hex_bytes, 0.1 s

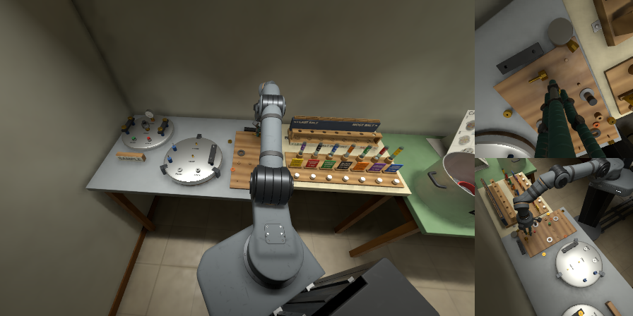R 140 763 796, 0 100 7, 99 -1 14, 24. Base. Head -28 51. Camera 832, 0 78 63, 100 0 0

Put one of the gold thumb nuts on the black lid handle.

7E56EA76E8127F0649E18800800800800800
